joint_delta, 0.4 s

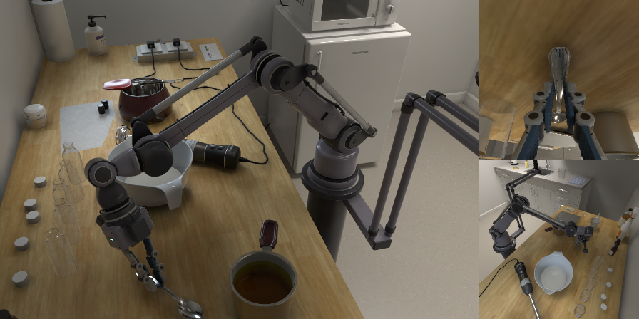R joints -18 45 112 25 99 -108, 497 266 41, -27 36 -89, -79 -61 0, 12. Camera 460 818 736, -19 -77 -60, -97 23 0

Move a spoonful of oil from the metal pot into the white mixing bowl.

R455330459462441757488
